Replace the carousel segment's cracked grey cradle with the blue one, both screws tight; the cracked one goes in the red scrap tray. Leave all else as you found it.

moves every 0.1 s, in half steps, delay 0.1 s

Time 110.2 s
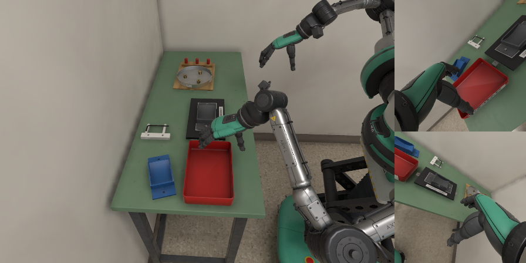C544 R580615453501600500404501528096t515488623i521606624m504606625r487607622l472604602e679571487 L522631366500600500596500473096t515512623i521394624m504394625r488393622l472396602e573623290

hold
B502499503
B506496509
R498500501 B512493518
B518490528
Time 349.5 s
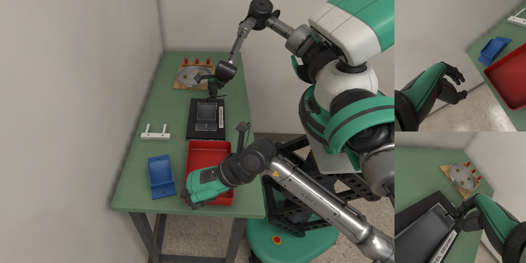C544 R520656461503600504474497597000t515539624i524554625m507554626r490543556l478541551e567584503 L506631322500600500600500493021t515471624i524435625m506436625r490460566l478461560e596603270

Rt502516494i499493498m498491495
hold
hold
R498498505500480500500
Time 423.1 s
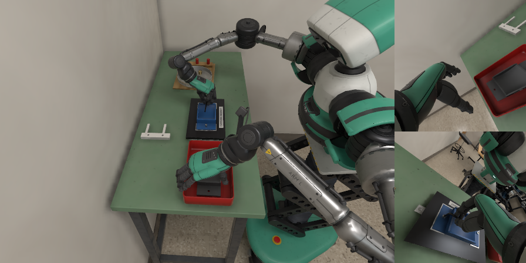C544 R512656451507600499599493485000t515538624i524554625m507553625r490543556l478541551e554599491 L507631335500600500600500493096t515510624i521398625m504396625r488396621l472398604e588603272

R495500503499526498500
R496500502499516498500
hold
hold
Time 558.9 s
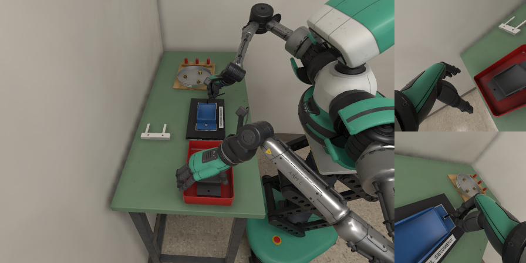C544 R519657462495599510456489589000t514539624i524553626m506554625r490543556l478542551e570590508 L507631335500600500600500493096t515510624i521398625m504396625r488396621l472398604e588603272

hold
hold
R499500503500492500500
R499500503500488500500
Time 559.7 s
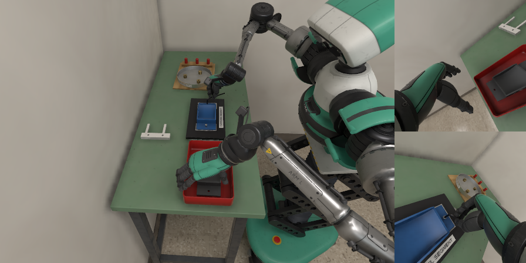C544 R519657462495599510458489590000t515539624i524553626m506554625r490543556l478542551e570589507 L507631335500600500600500493096t515510624i521398625m504396625r488396621l472398604e588603272

R499498503500494500500
R502498499500514500500
R501498497500508500500
R500498500500492500500
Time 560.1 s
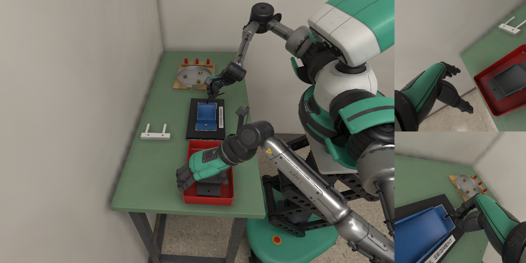C544 R519657462495599510456489589000t515539624i524553626m506554625r490543556l478542551e570590508 L507631335500600500600500493096t515510624i521398625m504396625r488396621l472398604e588603272

hold
R501498502500500500500
R500498500500504500500
hold
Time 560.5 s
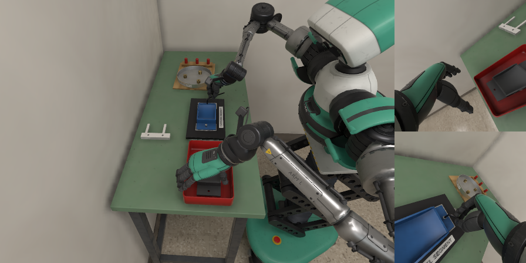C544 R519657462495599510454489588000t515539624i524553626m506554625r490543556l478542551e571590508 L507631335500600500600500493096t515510624i521398625m504396625r488396621l472398604e588603272

hold
hold
R501500502500494500500
R499498503500492500500
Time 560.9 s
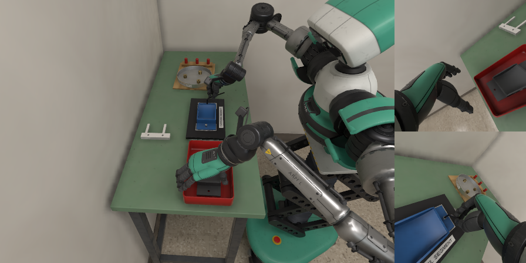C544 R519656462495599510455489589000t515539624i524553626m506554625r490543556l478542551e571590508 L507631335500600500600500493096t515510624i521398625m504396625r488396621l472398604e588603272

R500498500500504500500
R503496496500516500500
R501498497500508500500
R498498501500492500500
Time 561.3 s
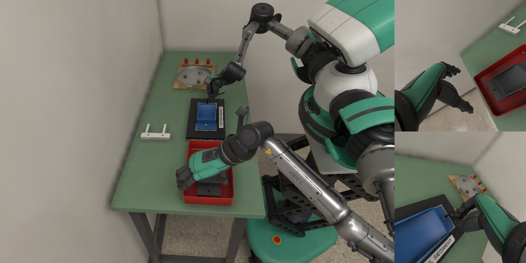C544 R519656462495599510457489590000t515539624i524553626m506554625r490543556l478542551e570590508 L507631335500600500600500493096t515510624i521398625m504396625r488396621l472398604e588603272

R501498502500492500500
R503496501500500500500
hold
hold
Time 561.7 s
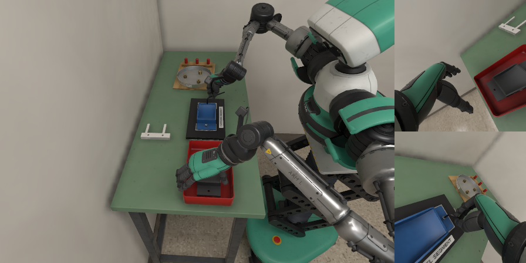C544 R519656462495599510455489588000t515539624i524553626m506554625r490543556l478542551e571590508 L507631335500600500600500493096t515510624i521398625m504396625r488396621l472398604e588603272

Rt503516494i498491496m500491495
hold
hold
hold
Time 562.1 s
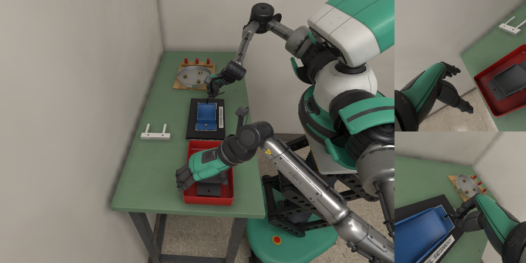C544 R519656462495599510455489589000t515538624i524553626m507554625r490543556l478542551e571590508 L507631335500600500600500493096t515510624i521398625m504396625r488396621l472398604e588603272

R500498500
R500496500e499494498
R500494500e499492498
Re502494499
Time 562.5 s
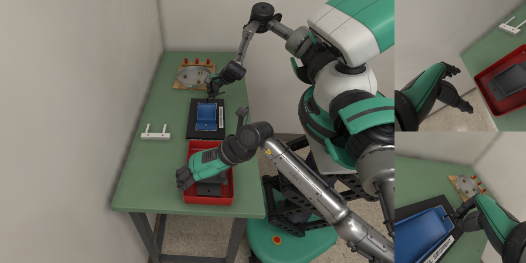C544 R519655462495599510455489589000t516538624i524553625m507554625r490543556l478542551e571589508 L507631335500600500600500493096t515510624i521398625m504396625r488396621l472398604e588603272

hold
hold
R498494505501478502500
R494492512501454502500
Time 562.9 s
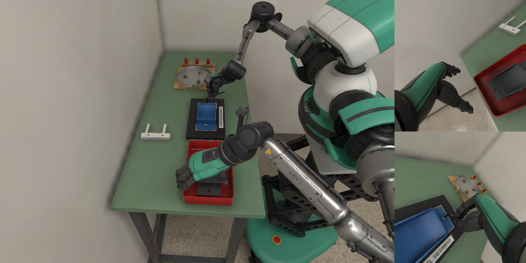C544 R519655462495599510453489588000t516538624i524553625m507554625r490543556l478542551e571589508 L507631335500600500600500493096t515510624i521398625m504396625r488396621l472398604e588603272

R491492518500424500500
R485494519500400500500
R481492516501392502500e630548562
R481492511501394502500
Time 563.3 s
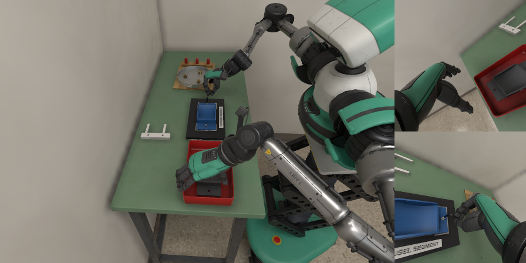C544 R516654465491600505411490545000t516538624i524553625m507554625r490543556l478542551e588593520 L507631335500600500600500493096t515510624i521398625m504396625r488396621l472398604e588603272

R480492505499402503500
R481496502499412503500
R480496501499418503500
R481496498499420503500
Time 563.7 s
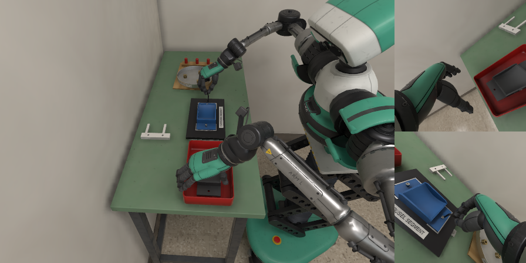C544 R512653466491600499403490477000t516538624i524553625m507554625r490543556l478542551e607601525 L507631335500600500600500493096t515510624i521398625m504396625r488396621l472398604e588603272

R484496494496422502500
R485496492498424501500
R486496489498420501500
R488498484498416501500e434498483
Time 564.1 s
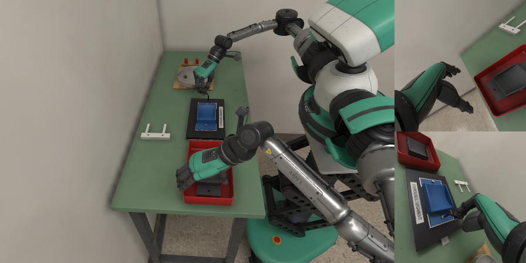C544 R509653465493600493431490428000t516538624i524553625m507554625r490543556l478542551e604600525 L507631335500600500600500493096t515510624i521398625m504396625r488396621l472398604e588603272

R490498480498408501500e416506474
R493500477500396500500e399504460
R498498472500388500500e389496445
R506500471500386500500e387498432
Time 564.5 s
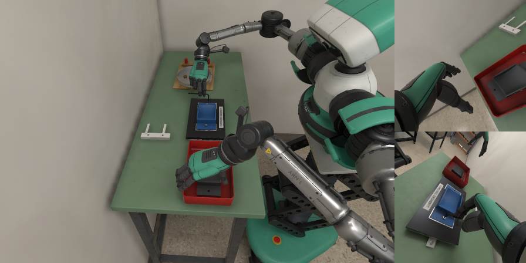C544 R508652460499599489496489401000t516538624i524553625m507554625r490543556l478542551e586600519 L507631335500600500600500493096t515510624i521398625m504396625r488396621l472398604e588603272

R512500474500386500500e397500425
R515500477502386499500e411500421
R522502481503384501500e425494423
R526500485503384501500e438486428
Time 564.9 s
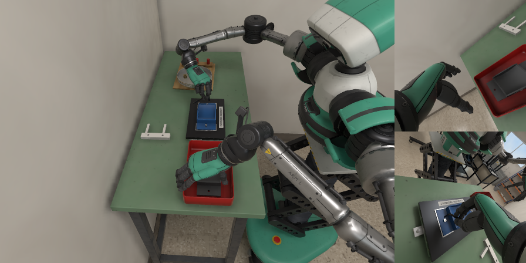C544 R511653455507599491572489431000t516538624i524553625m507554625r490543556l478542551e565600505 L506631335500600500600500493096t515510624i521398625m504396625r488396621l472398604e588603272

R524498490504398500500e460484444
R518498496504426500500e475486463
R512500501504454498500e486482476
R505500502502480499500e495488489
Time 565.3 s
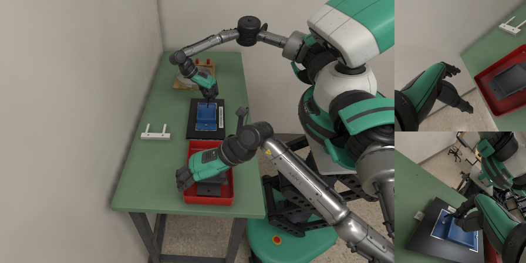C544 R515653453510599498599489490000t516538624i524553625m507554625r490543556l478542551e556597493 L507631335500600500600500493096t515510624i521398625m504396625r488396621l472398604e588603272

hold
hold
R500498500502500499500
hold
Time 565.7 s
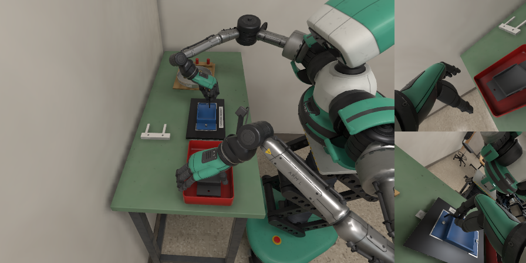C544 R515653454511599499599489494000t516538624i524553625m507554625r490543556l478542551e555596492 L507631335500600500600500493096t515510624i521398625m504396625r488396621l472398604e588603272

hold
hold
R495510494496500502500
R488520490495498503500
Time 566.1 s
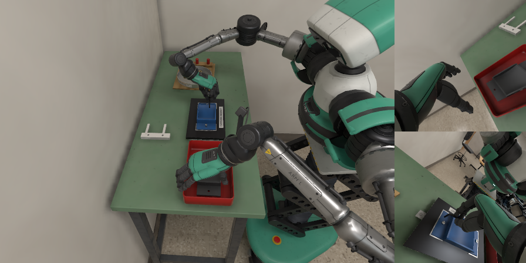C544 R515653453511599499599489494000t516538624i524553625m507554625r490543556l478542551e555596492 L507631335500600500600500493096t515510624i521398625m504396625r488396621l472398604e588603272

R489516492495498503500
R493508495
hold
R500500500
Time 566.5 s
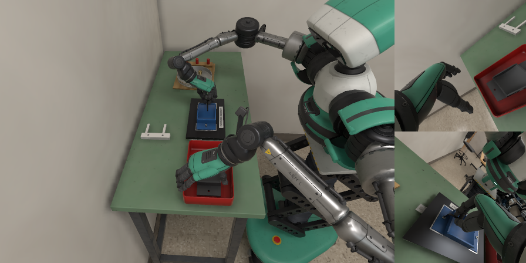C544 R513656452510599496599490496000t516538624i524553625m507554625r490543556l478542551e554598490 L507631335500600500600500493096t515510624i521398625m504396625r488396621l472398604e588603272

hold
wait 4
R502502499
R501504497
R501504497
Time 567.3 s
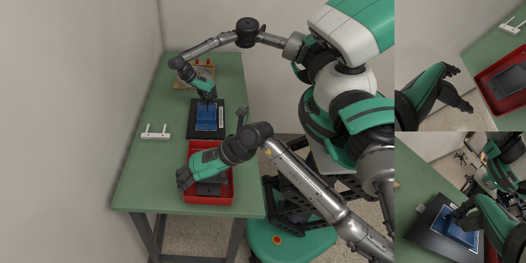C544 R513656452510599496599490496000t516538624i524553625m507554625r490543556l478542551e554598490 L507631335500600500600500493096t515510624i521398625m504396625r488396621l472398604e588603272

hold
R502500499500494500500
R502500499500490500500
R502502499500500500500
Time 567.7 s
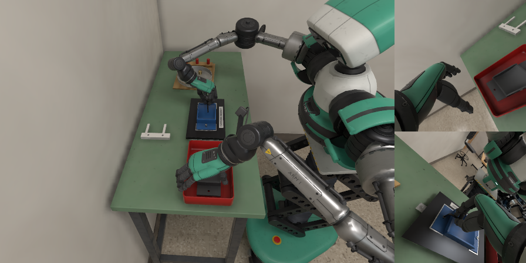C544 R513657451510599497599490498000t516538624i524553625m507554625r490543556l478542551e554598490 L507631335500600500600500493096t515510624i521398625m504396625r488396621l472398604e588603272

R500502500500508500500
R501500502498496501500
R504500500498484501500
R502502499500498500500
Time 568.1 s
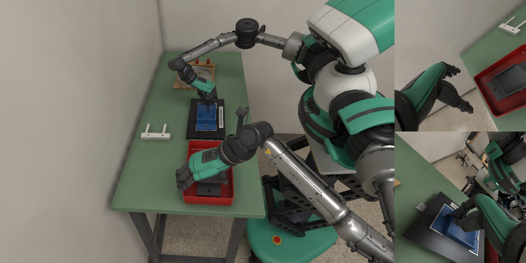C544 R513657452510599496600490501000t516538624i524553625m507554625r490543556l478542551e554598490 L507631335500600500600500493096t515510624i521398625m504396625r488396621l472398604e588603272

R497500499502518499500t503517493i497492497m499492496
R498500501500506500500e500496500
R503502501500486500500e497492493
R503500501500494500500
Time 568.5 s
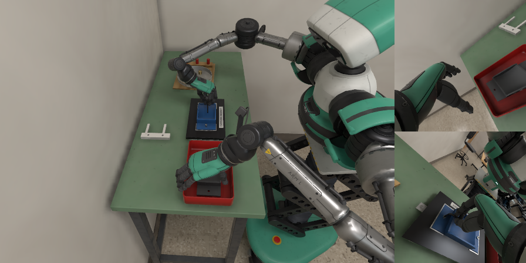C544 R513657451510599496600490499000t516539624i523554626m507554625r490543556l478542551e554598490 L507631335500600500600500493096t515510624i521398625m504396625r488396621l472398604e588603272

R498500501500512500500
R495500503500524500500
R495498503500524500500
R496498502499516498500
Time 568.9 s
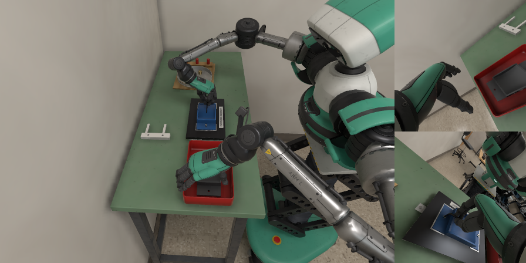C544 R513657452509599496599490490000t516539624i523554626m507554625r490543556l478542551e554598491 L507631335500600500600500493096t515510624i521398625m504396625r488396621l472398604e588603272

hold
hold
hold
hold
R504500500499490503500
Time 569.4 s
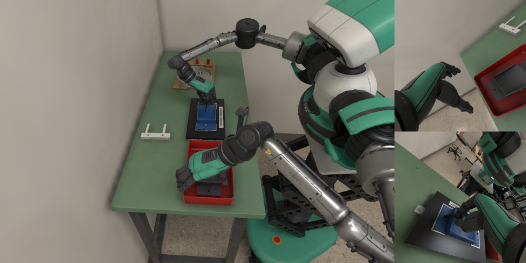C544 R512657452510599495598490485000t516539624i523553626m507554625r490543556l478542551e554599491 L507631335500600500600500493096t515510624i521398625m504396625r488396621l472398604e588603272

R506502499499482503500
R504502500500486500500
hold
R498502501500508500500
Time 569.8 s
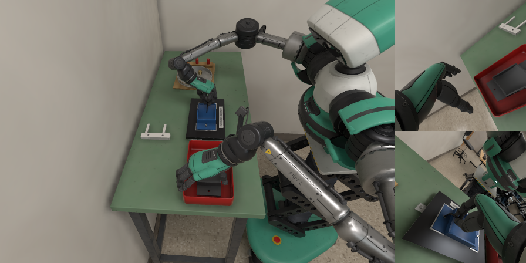C544 R513657451509599495599491494000t516539624i523553626m507554625r490543556l478542551e554599491 L507631335500600500600500493096t515510624i521398625m504396625r488396621l472398604e588603272

R496500502500518500500
R496500502500516500500
Rt502516494i499492497m498491495
hold
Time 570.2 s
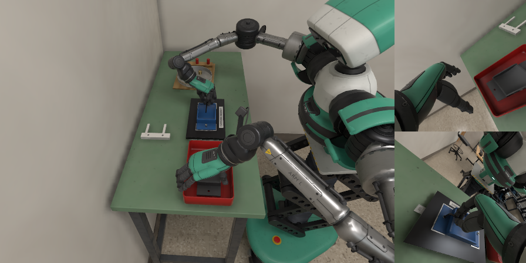C544 R513657452509599495599490486000t515539624i523553626m507554625r490543556l478542551e554599492 L507631335500600500600500493096t515510624i521398625m504396625r488396621l472398604e588603272

hold
R495500503500526500500e504496509
R488500503499548498500
R489500505499548498500
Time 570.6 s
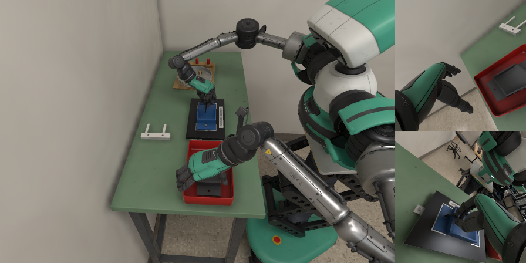C544 R512657452508599494597491478000t515539624i524553626m506554625r490543556l478542551e555599492 L507631335500600500600500493096t515510624i521398625m504396625r488396621l472398604e588603272

R493500503500536500500
R496500502500520500500
R498500501498508501500
hold
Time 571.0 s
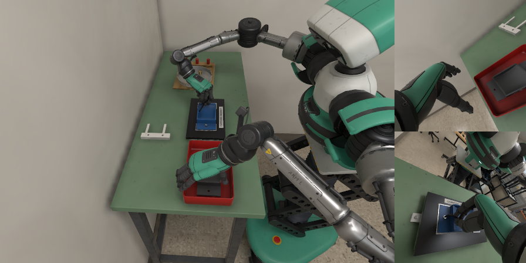C544 R510657452507599492588490453000t515539624i524553626m506555625r490543556l478542551e558600496 L507631335500600500600500493096t515510624i521398625m504396625r488396621l472398604e588603272

hold
R496500502500506500500
R493500503500512500500
R492500506500514500500
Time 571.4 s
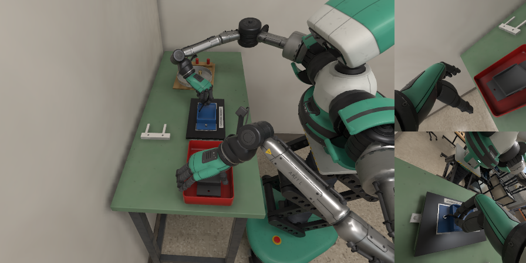C544 R510657452507599492587490451000t515539624i524553626m506555625r490543556l478542551e558600497 L507631335500600500600500493096t515510624i521398625m504396625r488396621l472398604e588603272

R494500505500512500500
hold
R496500502
hold
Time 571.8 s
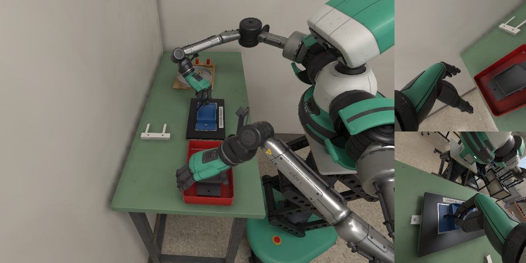C544 R509657453507599491582490444000t515539624i524554626m506555625r490543556l478542551e559600498 L507631335500600500600500493096t515510624i521398625m504396625r488396621l472398604e588603272

hold
hold
R495500504500512500500e508492507
R495500507500524500500
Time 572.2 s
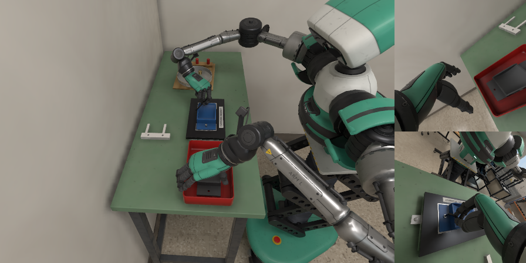C544 R509657453506599491582490444000t515539624i524554626m506555625r490543556l478542551e559600498 L507631335500600500600500493096t515510624i521398625m504396625r488396621l472398604e588603272

R493500508500526500500
R495500507500522500500
R495500504
R497500504501504502500
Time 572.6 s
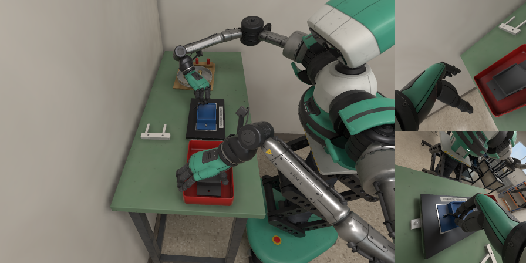C544 R508657454505599490572490431000t515540624i524554626m506555625r490543556l478542551e561600501 L507631335500600500600500493096t515510624i521398625m504396625r488396621l472398604e588603272

hold
hold
R495500507500512500500i497490496m500489494
R494500510500524500500
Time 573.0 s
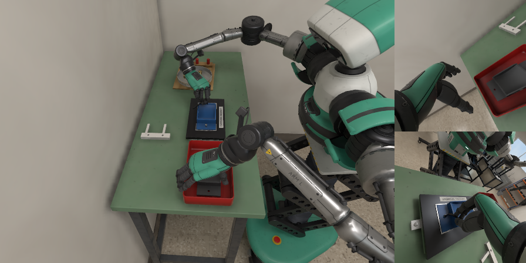C544 R508657454505599491571490430000t515540624i524554626m506555625r490543556l478542551e562600501 L507631335500600500600500493096t515510624i521398625m504396625r488396621l472398604e588603272

R494500510498524501500
R494500510498520501500
R495500509500512500500
R496500506
